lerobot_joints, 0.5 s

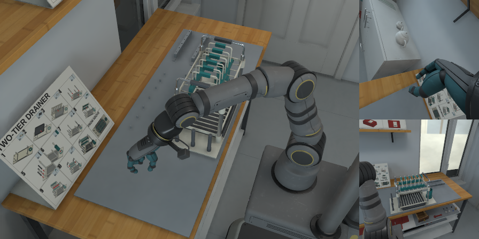R joints 3 14 49 83 -21 52 18, 452 307 339, 0 0 -100, 85 53 0, 15, tips 13 20 105, 13 58 105, 6 37 62. Torso joints 576. Base. Camera 161 790 1141, 24 -63 -74, -93 -36 0
{"j1.pos": 3.1, "j2.pos": 14.4, "j3.pos": 49.3, "j4.pos": 82.7, "j5.pos": -21.5, "j6.pos": 52.3, "j7.pos": 17.6, "grip.pos": 18, "thumb_x.pos": 12.9, "thumb_y.pos": 20.4, "thumb_z.pos": 104.5, "index_x.pos": 12.8, "index_y.pos": 58.2, "index_z.pos": 105.2, "middle_x.pos": 5.7, "middle_y.pos": 36.9, "middle_z.pos": 61.8, "t1.pos": 576.4, "forward.pos": 0.0, "left.pos": 0.0, "turn_left.pos": 0.0}

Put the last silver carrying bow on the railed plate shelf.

{"j1.pos": -0.3, "j2.pos": 15.7, "j3.pos": 48.9, "j4.pos": 81.4, "j5.pos": -24.3, "j6.pos": 52.9, "j7.pos": 20.9, "grip.pos": 18, "thumb_x.pos": 13.0, "thumb_y.pos": 20.3, "thumb_z.pos": 104.5, "index_x.pos": 13.1, "index_y.pos": 58.1, "index_z.pos": 105.2, "middle_x.pos": 5.7, "middle_y.pos": 37.0, "middle_z.pos": 62.3, "t1.pos": 576.4, "forward.pos": 0.0, "left.pos": 0.1, "turn_left.pos": 0.0}
